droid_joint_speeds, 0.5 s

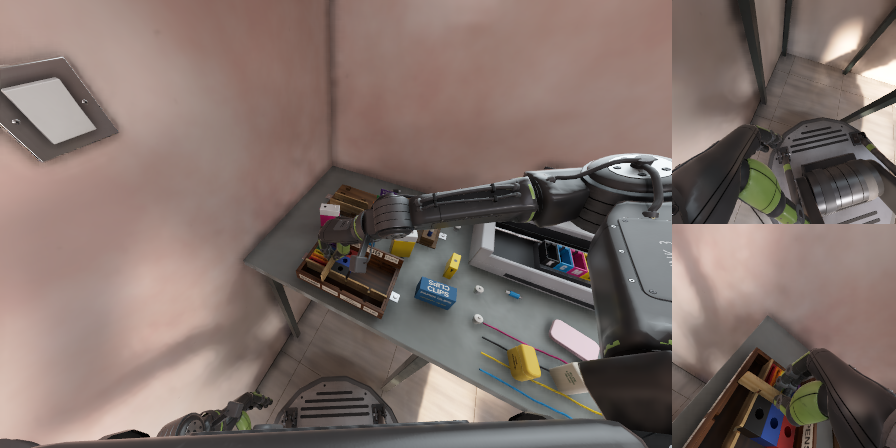R joints 95 35 -111 117 59 -37 37, 422 -7 868, 7 4 -100, 50 87 7, 0, tips 15 41 123, 24 53 125, 6 53 125, -10 43 56, -22 41 51. L joints -44 12 5 107 42 -55 7, 109 187 556, -40 -54 -74, -85 -8 52, 96, tips 15 12 123, 21 -106 124, 4 -106 125, -13 -107 122, -28 -104 102. Torso joints 375. Base. Head -2 48. Camera 99 -2 1342, 67 -2 -74, -3 -100 0

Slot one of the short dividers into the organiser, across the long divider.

[-0.03, 0.02, -0.01, -0.03, 0.04, 0.07, -0.04, 1.00, 0.000, 0.000, 0.000, 0.000, 0.000, 0.000, 0.000, 0.000, 0.000, 0.000, 0.000, 0.000, 0.000, 0.000, 0.000, 0.00, 0.00, 0.00, 0.00, 0.00, 0.00, 0.00, 0.00, 0.000, 0.000, 0.000, 0.000, 0.000, 0.000, 0.000, 0.000, 0.000, 0.000, 0.000, 0.000, 0.000, 0.000, 0.000, 0.000, 0.000, 0.000, 0.000, 0.00, 0.00]
